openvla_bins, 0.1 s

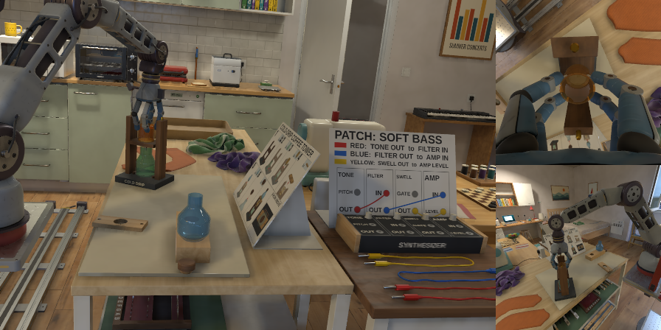R -341 -132 1645, -13 95 29, 36 -22 90, 41, tips 19 -30 146, 18 27 146, -18 25 146, -18 -28 146. Base. Camera 547, 8 -96 -27

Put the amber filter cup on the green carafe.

128 128 128 128 128 128 89 128 126 128 128 129 128 128 130 128 128 126 128 128 128 128
